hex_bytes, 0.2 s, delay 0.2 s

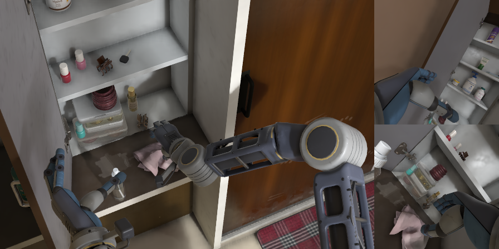R -59 1307 858, -18 93 33, -45 -38 81, 49, tips 12 8 104, 18 70 105, 3 70 105, -11 70 102. L -144 820 498, 28 13 95, 95 14 -30, 81, tips 13 10 103, 18 -89 104, 3 -89 105, -11 -90 102. Camera 1404, 1 82 58, 100 -1 0

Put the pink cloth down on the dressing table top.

8087D87B980080080063D800800800800800800800800800800800800800800800800800800000800800800800800800800800800800800800
